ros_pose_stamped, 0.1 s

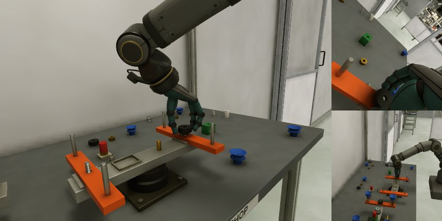R 472 116 97, 0 0 -100, -21 -98 0, 37, tips 13 15 104, 18 65 106, 4 64 105. Base. Camera 159 423 247, 76 -61 -23, -64 -77 -6
pose: {position: {x: 0.4720, y: 0.1164, z: 0.0968}, orientation: {x: -0.994, y: 0.107, z: 0.000, w: 0.002}}
gripper: {position: 0.0368}
thumb: {thumb_x: 0.0134, thumb_y: 0.0152, thumb_z: 0.1042}
index: {index_x: 0.0183, index_y: 0.0648, index_z: 0.1055}
middle: {middle_x: 0.0036, middle_y: 0.0643, middle_z: 0.1053}
base: {forward: 0.0000, left: 0.0000, turn_left: 0.000}

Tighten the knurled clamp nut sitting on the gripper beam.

pose: {position: {x: 0.4718, y: 0.1184, z: 0.0974}, orientation: {x: -0.977, y: -0.214, z: 0.001, w: 0.001}}
gripper: {position: 0.0380}
thumb: {thumb_x: 0.0129, thumb_y: 0.0145, thumb_z: 0.1042}
index: {index_x: 0.0175, index_y: 0.0645, index_z: 0.1055}
middle: {middle_x: 0.0037, middle_y: 0.0642, middle_z: 0.1053}
base: {forward: 0.0001, left: 0.0000, turn_left: 0.000}
